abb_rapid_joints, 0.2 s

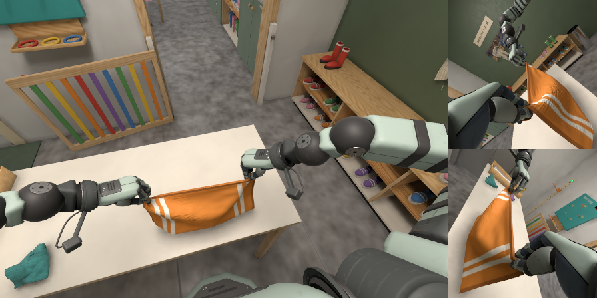R joints 122 72 62 141 43 4 -75, 379 -157 211, 7 8 -99, 61 79 11, 0, tips 13 31 105, 18 41 105, 3 38 105, -10 38 102. L joints 123 69 47 132 20 -14 -100, 381 119 210, 9 -30 -95, -23 92 -31, 0, tips 12 -35 105, 19 -43 106, 2 -42 106, -11 -38 102. Torso joints 746. Base. Head -15 52. Camera 125 -19 693, 59 -16 -79, -26 -97 0
T_ROB_R: MoveAbsJ [121.5,72.4,62.3,140.7,42.9,3.9,-74.6], vmax, fine, tool0;
T_ROB_R: g_MoveTo 0.0;
T_ROB_R: Set_thumb [13.1,31.5,105.1];
T_ROB_R: Set_index [18.4,41.1,105.2];
T_ROB_R: Set_middle [2.6,37.8,105.0];
T_ROB_R: Set_ring [-10.5,38.5,102.3];
T_ROB_L: MoveAbsJ [122.8,69.0,47.5,131.8,19.7,-14.0,-99.9], vmax, fine, tool0;
T_ROB_L: g_MoveTo 0.0;
T_ROB_L: Set_thumb [12.3,-35.5,105.1];
T_ROB_L: Set_index [18.5,-43.1,105.8];
T_ROB_L: Set_middle [2.2,-41.9,105.7];
T_ROB_L: Set_ring [-10.6,-38.3,102.2];
Set_torso [746.5];
Set_base [0.0,0.0,0.0];
Set_head [-15.0,52.0];

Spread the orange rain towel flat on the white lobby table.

T_ROB_R: MoveAbsJ [118.4,69.2,60.7,137.5,40.4,7.9,-74.0], vmax, fine, tool0;
T_ROB_R: Set_thumb [16.8,62.9,88.5];
T_ROB_R: Set_index [15.3,21.5,94.3];
T_ROB_R: Set_middle [4.2,29.9,99.7];
T_ROB_R: Set_ring [-10.4,38.9,102.2];
T_ROB_L: MoveAbsJ [119.9,64.8,46.9,127.6,17.7,-13.8,-101.1], vmax, fine, tool0;
T_ROB_L: Set_thumb [16.8,-66.9,88.3];
T_ROB_L: Set_index [15.3,-22.7,96.0];
T_ROB_L: Set_middle [4.1,-32.3,100.7];
T_ROB_L: Set_ring [-10.6,-37.9,102.2];
Set_base [0.0,0.2,0.0];
